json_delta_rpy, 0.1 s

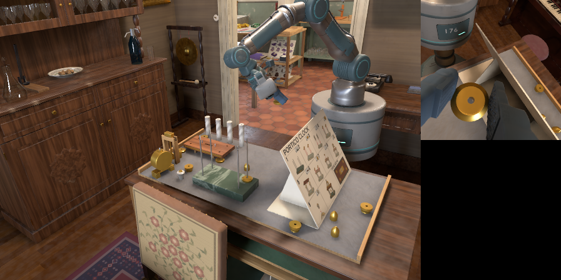R 514 -129 358, -45 54 -71, 72 69 7, 40. Base. Camera 1613 336 796, -71 -54 -45, -57 82 -6

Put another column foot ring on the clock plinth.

{"arm": {"position": {"x": 12.1, "y": -24.5, "z": -1.7}, "rotation": {"roll": -0.3, "pitch": -0.2, "yaw": -8.5}, "grip": 0.34}}
